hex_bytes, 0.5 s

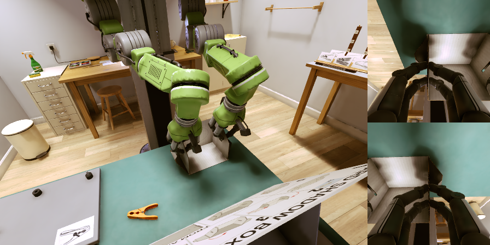R -32 377 419, -14 93 34, -92 0 -38, 0, tips 18 -5 146, 18 7 146, -18 6 145, -18 -5 145. L 105 376 474, -12 93 35, -94 1 -34, 0, tips 18 4 146, 18 -8 146, -18 -7 146, -18 5 145. Base. Camera 467, -4 56 83, 100 7 0

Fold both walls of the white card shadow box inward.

7FA80D80680B8157FBFAE8006FD8788009688BA8009438A18006CF8928057FF802800800800FFF800800800800800800800800800800800800800800800
